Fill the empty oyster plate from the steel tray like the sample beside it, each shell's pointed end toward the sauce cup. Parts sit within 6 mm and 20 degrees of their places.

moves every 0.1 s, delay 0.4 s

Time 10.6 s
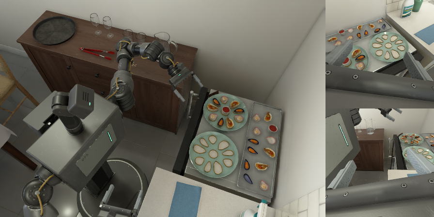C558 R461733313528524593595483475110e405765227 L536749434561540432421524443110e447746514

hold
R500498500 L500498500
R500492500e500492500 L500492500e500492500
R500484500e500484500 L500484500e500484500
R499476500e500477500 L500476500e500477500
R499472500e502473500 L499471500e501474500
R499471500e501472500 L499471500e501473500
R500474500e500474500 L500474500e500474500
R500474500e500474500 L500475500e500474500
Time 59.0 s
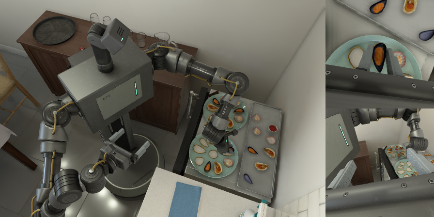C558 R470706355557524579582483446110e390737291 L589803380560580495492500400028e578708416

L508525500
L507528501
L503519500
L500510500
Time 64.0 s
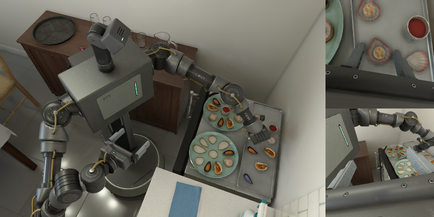C558 R470706355557524579582483446110e390737291 L635814413536580548580500440061e576725417

hold
L500500501500500500496
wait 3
L500489500500501500500
L500478499501504500500
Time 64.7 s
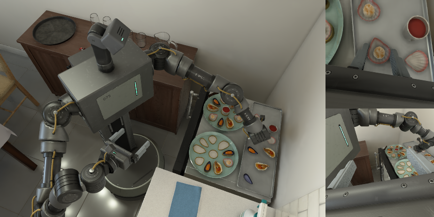C558 R470706355557524579582483446110e390737291 L635814413536580548580500440046e576725417

L499473498500513500500
L497477498500523500500e518462534
L492481497500530500500e517461541
L487484496500532501500e514468541
L482488494500533501500e512481546
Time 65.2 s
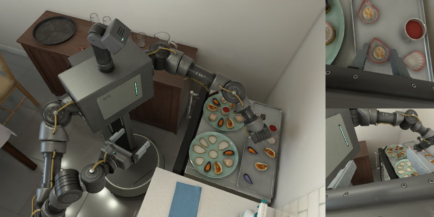C558 R470706355557524579582483446110e390738291 L635809412538580547578500437046e580718421

L479491493500533501500e510492549
L477493493500533500500e507500551
L477496493499533500500e505504553
L476497493499533500500e503505553
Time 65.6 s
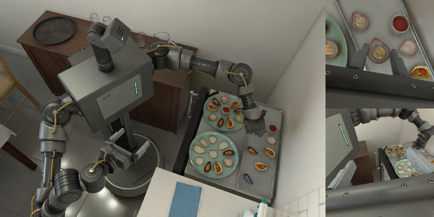C558 R470706355557524579582483446110e390737291 L631801411553580529548500412046e586706437

L476498493500533501500e499504551
L474501494500533501500e496509554
L474501493500534501500
L474501494499534500500
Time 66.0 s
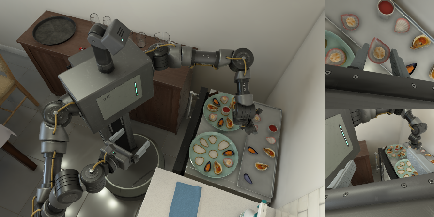C558 R470706355557523579582483446110e390737291 L623799408560580503505500400046e588706457

L474501494499534500500
L473501494499534501500
L472501494500534501500
L471501494500534501500
